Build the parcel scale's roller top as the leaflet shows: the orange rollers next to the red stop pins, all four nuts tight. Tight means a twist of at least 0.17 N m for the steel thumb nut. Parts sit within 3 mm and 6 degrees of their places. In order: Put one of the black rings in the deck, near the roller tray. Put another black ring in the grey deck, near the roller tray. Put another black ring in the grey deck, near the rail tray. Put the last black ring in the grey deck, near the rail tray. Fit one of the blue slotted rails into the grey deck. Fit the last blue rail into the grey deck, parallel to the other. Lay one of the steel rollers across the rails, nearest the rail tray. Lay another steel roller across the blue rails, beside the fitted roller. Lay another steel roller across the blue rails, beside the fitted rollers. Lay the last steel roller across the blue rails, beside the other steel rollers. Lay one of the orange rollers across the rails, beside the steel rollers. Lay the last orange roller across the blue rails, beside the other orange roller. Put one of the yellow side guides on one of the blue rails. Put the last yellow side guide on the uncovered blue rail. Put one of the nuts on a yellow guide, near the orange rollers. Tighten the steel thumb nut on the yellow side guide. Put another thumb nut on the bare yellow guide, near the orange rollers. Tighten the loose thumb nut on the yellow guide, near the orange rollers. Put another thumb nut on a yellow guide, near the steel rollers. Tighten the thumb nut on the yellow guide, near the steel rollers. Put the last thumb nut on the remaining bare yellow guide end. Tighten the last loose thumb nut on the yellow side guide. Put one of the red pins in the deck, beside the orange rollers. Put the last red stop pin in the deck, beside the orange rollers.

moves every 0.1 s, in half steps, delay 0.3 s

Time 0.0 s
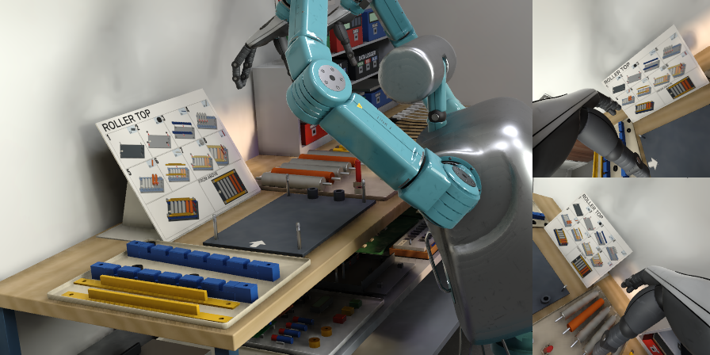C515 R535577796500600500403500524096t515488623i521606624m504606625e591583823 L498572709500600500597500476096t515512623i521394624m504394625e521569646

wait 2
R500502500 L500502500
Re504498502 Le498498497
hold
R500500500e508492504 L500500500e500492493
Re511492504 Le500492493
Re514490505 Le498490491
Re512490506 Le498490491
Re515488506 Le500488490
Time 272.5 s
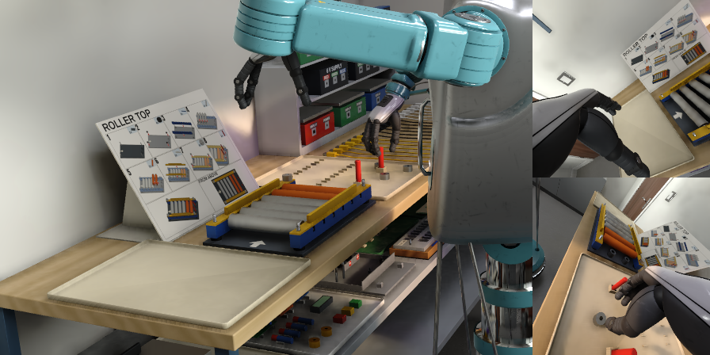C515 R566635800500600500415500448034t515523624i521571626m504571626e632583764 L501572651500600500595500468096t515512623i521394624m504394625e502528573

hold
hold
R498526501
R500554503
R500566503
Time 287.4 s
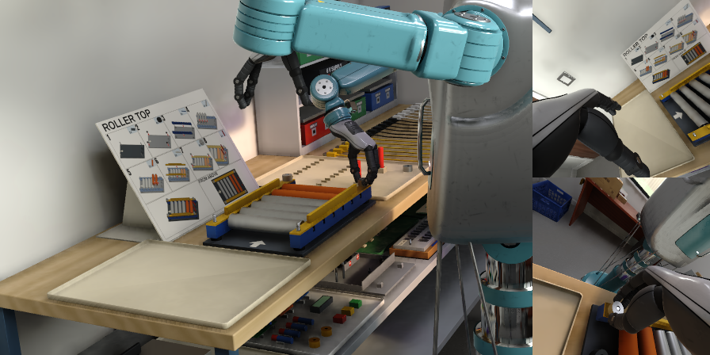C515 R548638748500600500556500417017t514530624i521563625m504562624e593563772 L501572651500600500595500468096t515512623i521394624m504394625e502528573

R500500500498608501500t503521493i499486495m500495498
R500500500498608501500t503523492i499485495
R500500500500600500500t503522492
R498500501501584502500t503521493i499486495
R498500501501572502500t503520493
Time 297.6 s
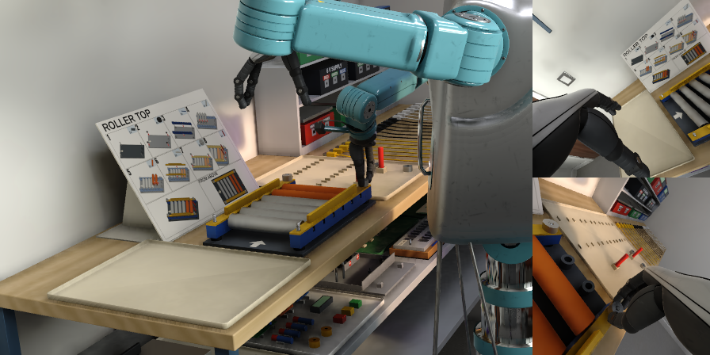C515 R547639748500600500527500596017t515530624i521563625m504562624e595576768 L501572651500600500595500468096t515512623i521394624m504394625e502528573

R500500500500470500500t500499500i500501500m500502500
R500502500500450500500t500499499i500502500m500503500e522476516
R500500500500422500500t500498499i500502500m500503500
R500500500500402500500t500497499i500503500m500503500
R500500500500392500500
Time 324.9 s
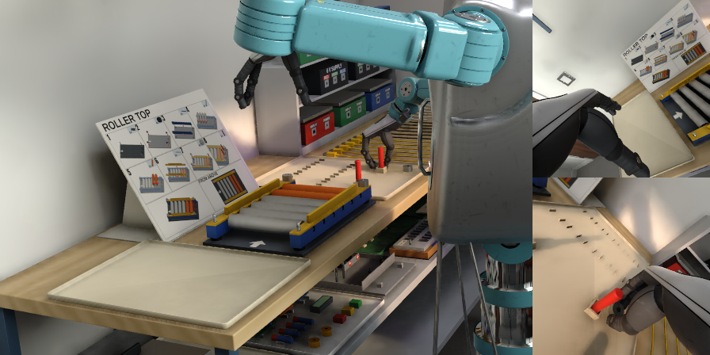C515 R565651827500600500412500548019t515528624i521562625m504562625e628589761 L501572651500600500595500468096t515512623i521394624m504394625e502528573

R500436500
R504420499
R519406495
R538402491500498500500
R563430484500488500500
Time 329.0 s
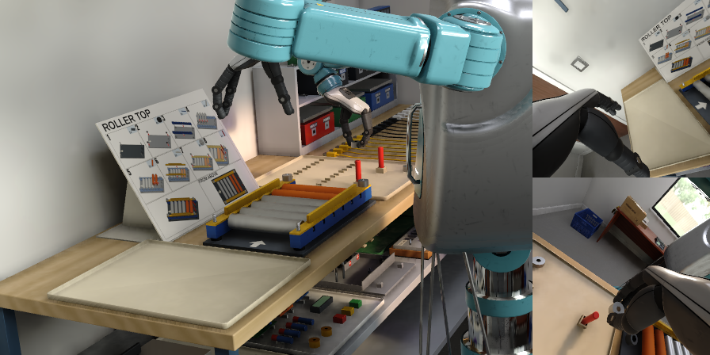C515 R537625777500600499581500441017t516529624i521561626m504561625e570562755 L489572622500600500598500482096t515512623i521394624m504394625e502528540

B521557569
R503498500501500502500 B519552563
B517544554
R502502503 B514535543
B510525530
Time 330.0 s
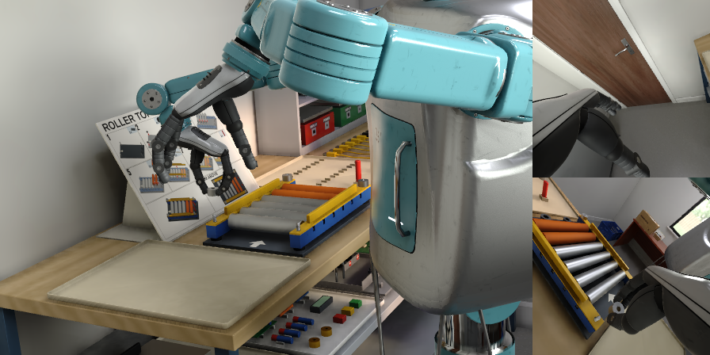C515 R465624698500600501597500476017t516529624i521561626m504561625e507562696 L479572537500600500598500520096t515512623i521394624m504394625e520528471

hold
hold
hold
hold
hold
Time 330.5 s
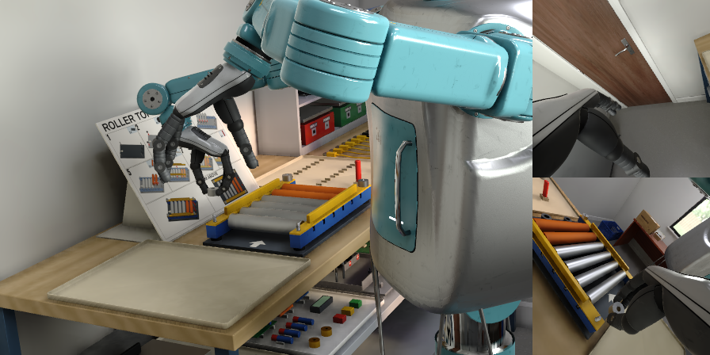C515 R465624699500600500597500476017t516529624i521561626m504561625e508562697 L479572538500600500598500520096t515512623i521394624m504394625e520528471

R498512501
R497526502
R497534502
R495536504
R497532502
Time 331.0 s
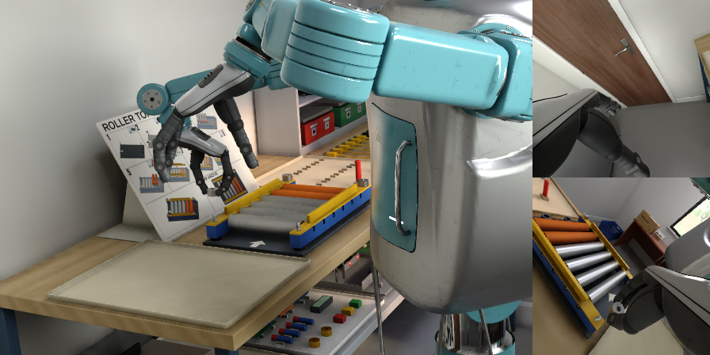C515 R465625699500600500597500476017t516529624i521561626m504561625e507563697 L479572538500600500598500520096t515512623i521394624m504394625e520528471

R500526503
R500518500
R500510500
R500508500
R500508500
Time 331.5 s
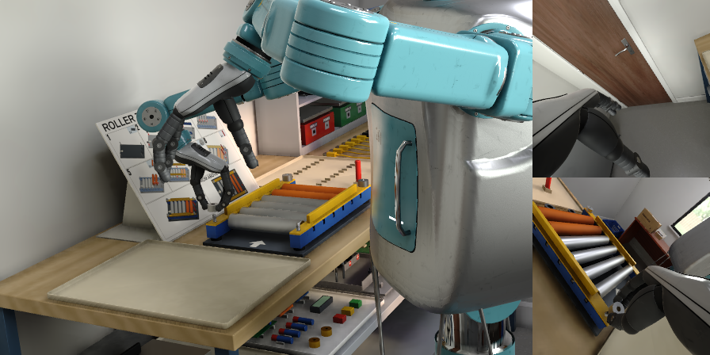C515 R464634699500600500597500476017t516529624i521561626m504561625e505566694 L479572538500600500598500520096t515512623i521394624m504394625e520528471

R500506500
hold
Rt500512496m500497499
hold
hold
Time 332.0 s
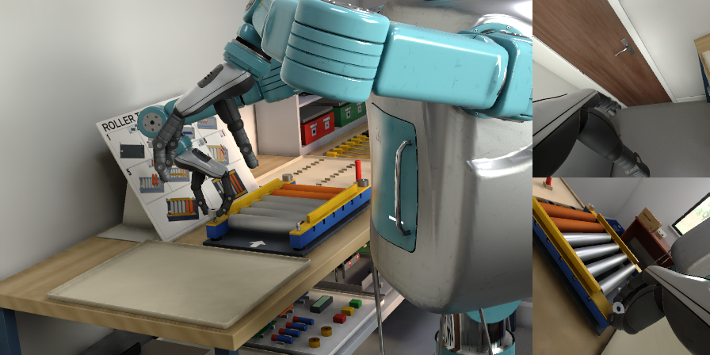C515 R464636700500600500597500476017t516529624i521561626m504561625e505568693 L479572538500600500598500520096t515512623i521394624m504394625e520528471

Rt501519494i500487496m500494498
Rt502527490i499482493m500491496e496486501
Re491478502
Rt502528489i499481492m500490496e491476502
Ri499480492m501490496e491480502
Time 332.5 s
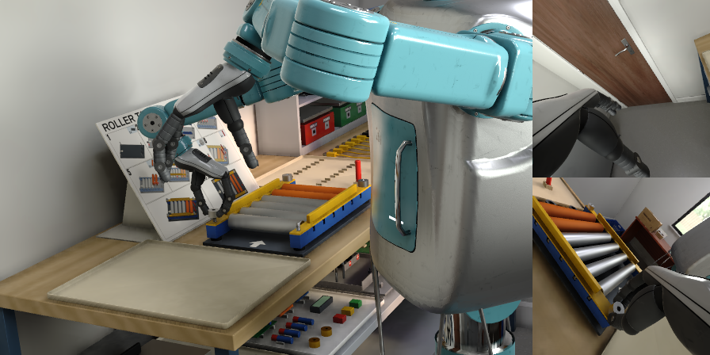C515 R464636700500600500597500476017t515530623i521561626m504562625e505568693 L479572538500600500598500520096t515512623i521394624m504394625e520528471

Re493480500
Re492480499
Re490480497
R499500498e489480496
Re489482496
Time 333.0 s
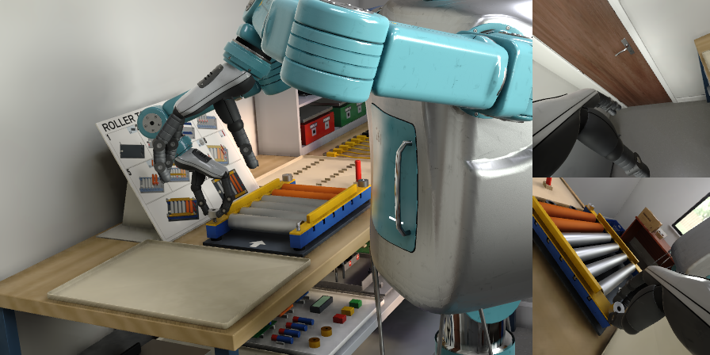C515 R464636700500600500597500476016t515530624i521561625m504561625e503562693 L479572538500600500598500520096t515512623i521394624m504394625e520528471

Re492484496
R500502500t502522492i500485494m500493497
R500506500t501518495i500487496m500494498
R500512500t501515496i499489497
R500514500t501513496i499491497m501495498
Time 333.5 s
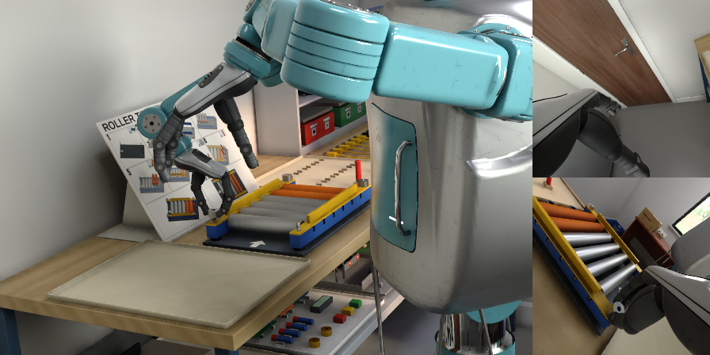C515 R464636700500600500597500476016t515530624i521561625m504561625e500557692 L479572538500600500598500520096t515512623i521394624m504394625e520528471

R499512498t501512497i499492498m501496499
Rt500510498i499493498
R499502498t500511497
Rt500510497
R499502498500532500500i500494498m500497499e499500498
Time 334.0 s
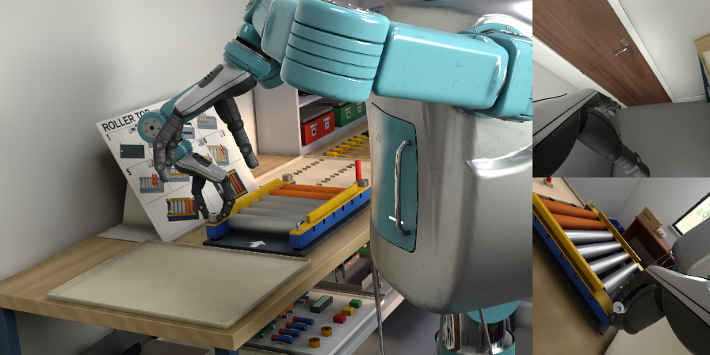C515 R464639700500600500597500476017t516529624i522561626m504561625e499558691 L479572538500600500598500520096t515512623i521394624m504394625e520528471

R500502497500574500500
R499502498500600500500
R502502499498608501500t500512497i499493498m500496498
R502500499498612501500i499492497
R499500498500612500500t501513496
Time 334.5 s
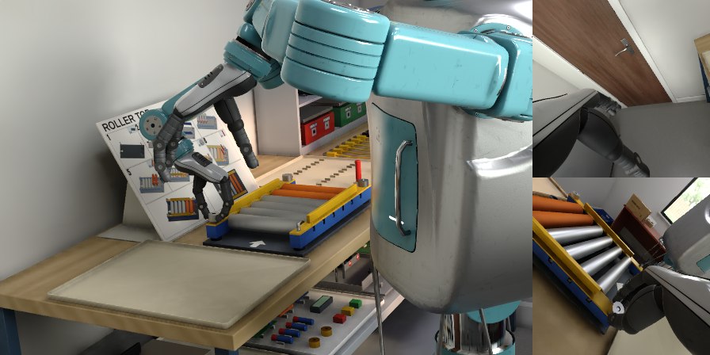C515 R464639699500600500588500453017t516529624i522561626m504561626e500559692 L479572538500600500598500520096t515512623i521394624m504394625e520528471

R499500498500610500500t501514496
R499500498498608501500t502515496i499492498
R499500498498608501500t502517495i499490497m500495498
R499500498498608501500
R500500500498604501500t502516495e581468524 Le499500498
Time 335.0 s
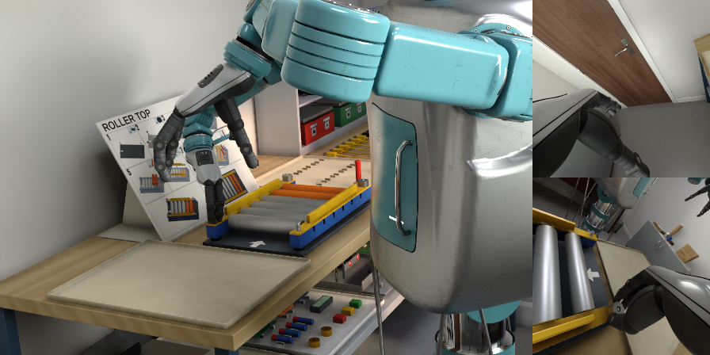C515 R465639699500600501509501400017t515529624i522561625m504561625e516556703 L479572538500600500598500520096t515512623i521394624m504394625e520528471

R500500500500598500500i499491497
R500500500500582500500
R500500500500554503500t502515496
R500500500500532503500
R500500500500524500500
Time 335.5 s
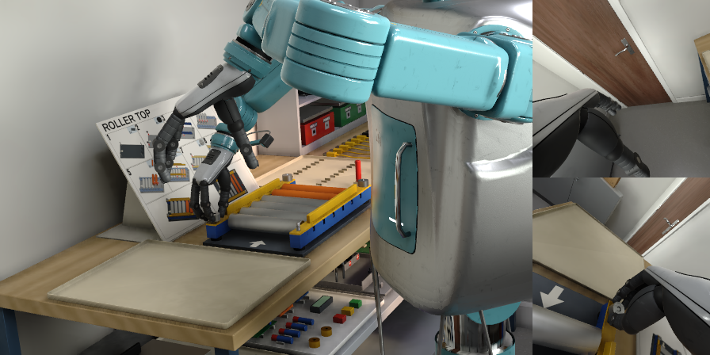C515 R464639699501600500424501435017t515529624i522561625m504561625e537548711 L479572538500600500598500520096t515512623i521394624m504394625e520528471

R500500500500522500500t503514496i498492497
R500500500500522500500m501495498e503490500
R500500500500522500500
R501500502502522499500t502514496
R500500500500522500500
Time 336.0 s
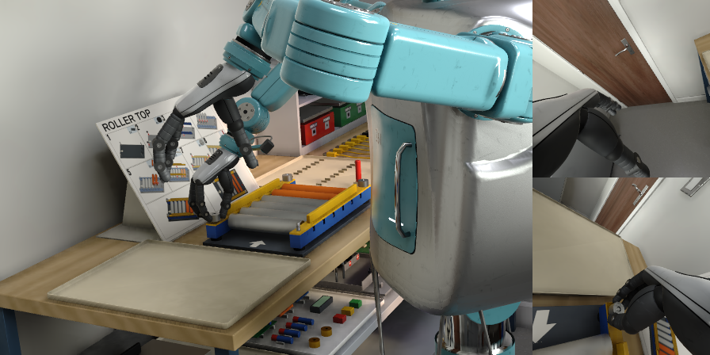C515 R464639699500600500406500466017t515529624i521561625m504561625e540543712 L479572538500600500598500520096t515512623i521394624m504394625e520528471

R502500499499522498500t502515496i500489497
R502500499499528498500
R500502500500538500500m500494498
R499500498500544500500
R499500498500546500500t502514496i499490497
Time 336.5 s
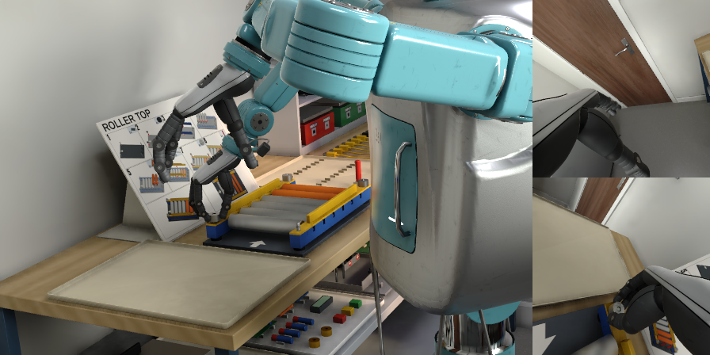C515 R464639699500600500401500483017t515530624i521561626m504562625e539541711 L479572538500600500598500520096t515512623i521394624m504394625e520528471

R500502500500546500500t502513496i499491497
R500502500500564500500t502512497
R497500500500590500500i499492497m501495498
R498500501500606500500t502511497
R500500500500610500500t503512497i499493498
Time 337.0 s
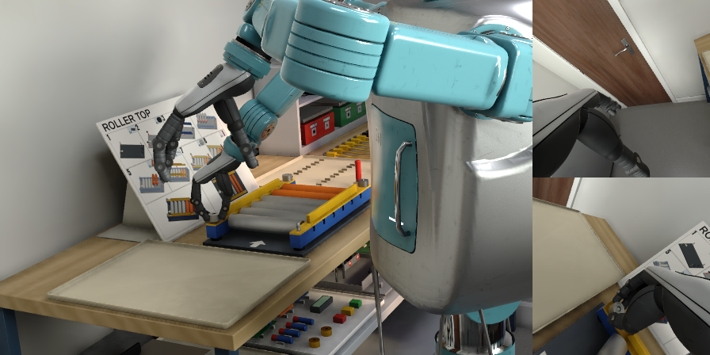C515 R464639699500600500402500520017t515530624i522561626m504562625e542545712 L479572538500600500598500520096t515512623i521394624m504394625e520528471

R500500500499610498500m500495498
R500500500500610497500i499492497
R500500500500610497500
R500500500500608497500
R500500497500578497500t502513496i499492498
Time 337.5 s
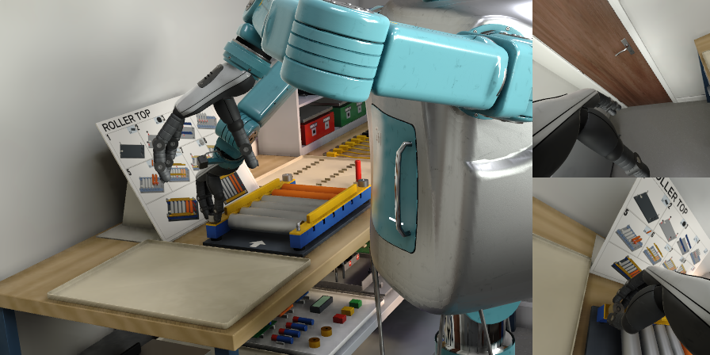C515 R464639699499600499464500593017t516529624i522561626m504561625e524553708 L479572538500600500598500520096t515512623i521394624m504394625e520528471

R500500497500536497500t502514496i499491498
Rt502514496
hold
Rt502512496i499491497
Rt501508498i499494498m500497499
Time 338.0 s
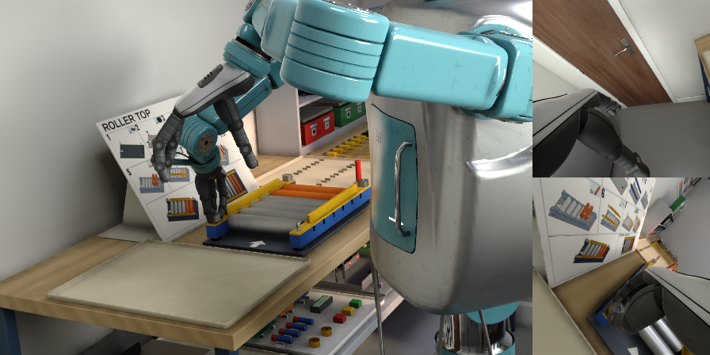C515 R464639699499600500527500596017t516530624i522562626m504561625e515557703 L479572538500600500598500520096t515512623i521394624m504394625e520528471

R502498499500496500500t500502500i500499500m500499500
R503496498500488500500t500499500i500501500m500501500
R502498499500470500500t500499500i500501500m500501500
R502498499500448500500t500498500i500501500m500502500
R501498502500420500500t500497500i500501500m500503500
R500500500500400500500t500495500i500506499m500506499
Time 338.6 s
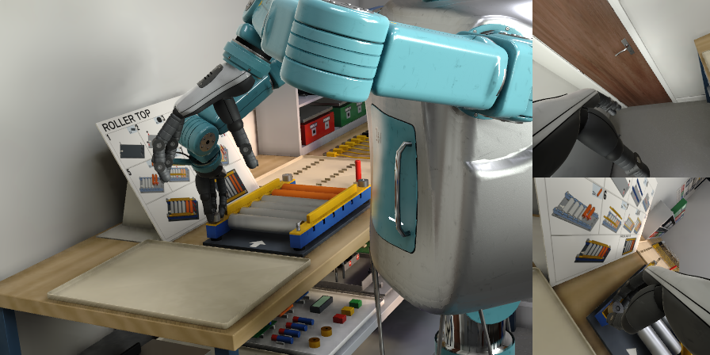C515 R464638699500600500521500598020t516529624i522564626m504563626e515556703 L479572538500600500598500520096t515512623i521394624m504394625e520528471

R500500500500392500500t499497500
R500500500500390500500t499499500i500503499m500503500
R501500502498388501500
R503500500498392501500
R501498502498406501500e543480507
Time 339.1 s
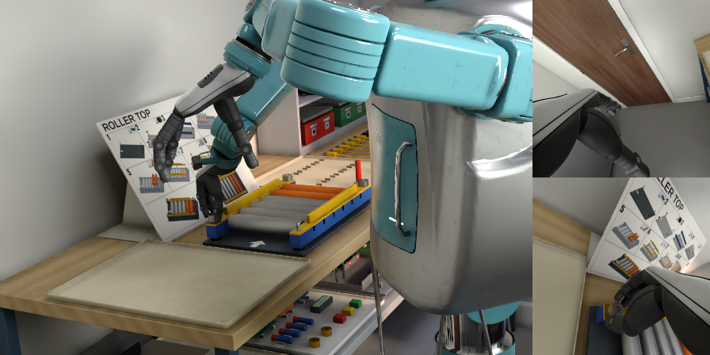C515 R464638699500600501436500577030t516524624i522570625m504569625e532549710 L479572538500600500598500520096t515512623i521394624m504394625e520528471

R501500502500418500500
R498500501498432501500
R500500503498456501500
R498498501498474501500
R500498500500482500500
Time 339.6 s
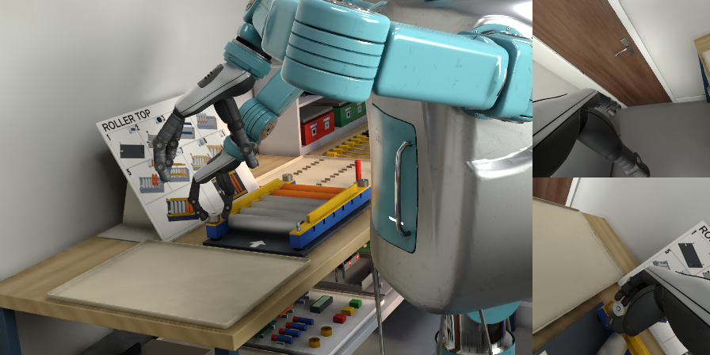C515 R464638699501600501401501511030t515524624i522569625m504569625e542544712 L479572538500600500598500520096t515512623i521394624m504394625e520528471

R500500500500484500500
R500500500500482500500
R500502500500482500500
R501502502502482499500
R498500501500484500500
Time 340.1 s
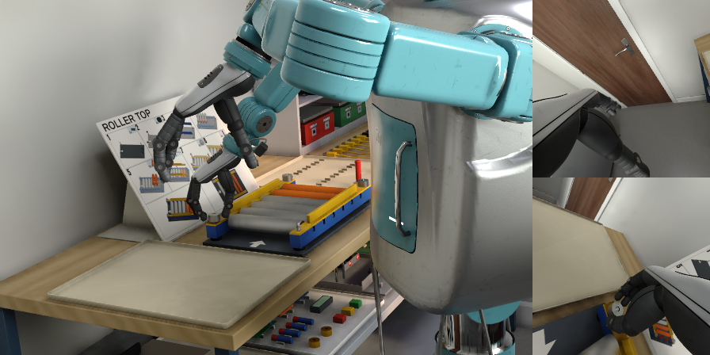C515 R464638699500600500401500486030t515524624i522569625m504569625e539540711 L479572538500600500598500520096t515512623i521394624m504394625e520528471

R498498501500482500500
R500498500500482500500
R502500499500482500500
R500502500500480500500
R500502500500466500500
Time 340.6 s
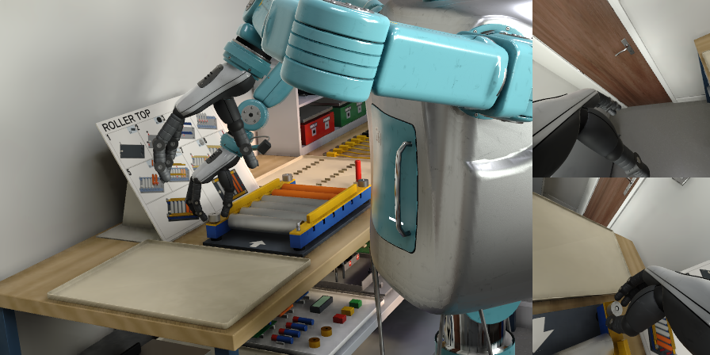C515 R464638699500600500404500472030t515524624i522569625m504569625e539541711 L479572538500600500598500520096t515512623i521394624m504394625e520528471

R500500500500448500500
R499498498500436500500
R499500498500422500500
R500502500500406500500
R500500500500394500500
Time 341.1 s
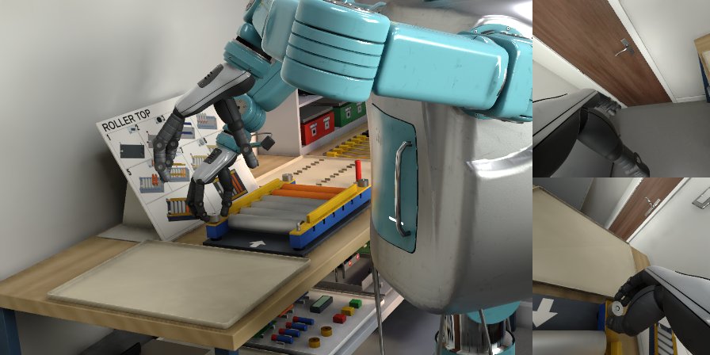C515 R464638699500600500421500439030t515524624i522569625m504569625e537547711 L479572538500600500598500520096t515512623i521394624m504394625e520528471

R500500500500390500500
R500502500500388500500
R500502500502388499500
R500502500503390500500
R503502500504390499500e431514449
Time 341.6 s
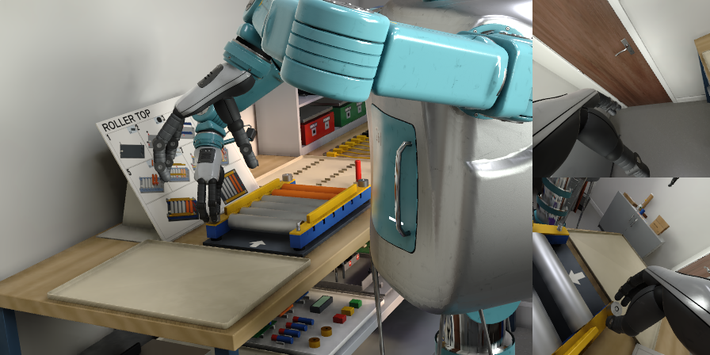C515 R464638699499600499492499400030t515524624i522569625m504569625e523554707 L479572538500600500598500520096t515512623i521394624m504394625e520528471

R501500502503414498500
R498500501503456498500
R501502502
hold
hold
